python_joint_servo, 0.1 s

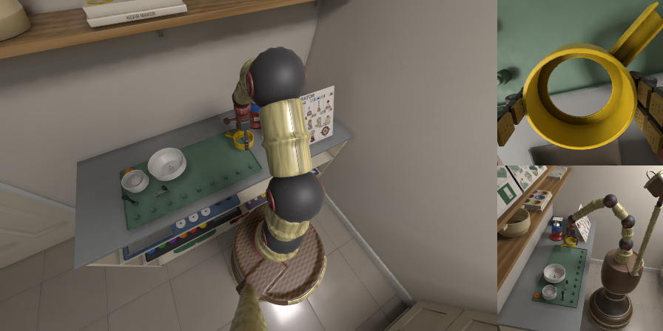R joints 27 9 32 94 0 45 87, 512 -241 93, 0 0 -100, 92 -40 0, 110. Torso joints 139. Base. Camera 29 143 817, 40 -35 -85, -66 -75 0
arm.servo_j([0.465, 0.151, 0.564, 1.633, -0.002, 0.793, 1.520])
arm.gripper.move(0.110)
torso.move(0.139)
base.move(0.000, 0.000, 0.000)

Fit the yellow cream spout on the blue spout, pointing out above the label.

arm.servo_j([0.484, 0.173, 0.535, 1.589, -0.002, 0.844, 1.336])
arm.gripper.move(0.100)
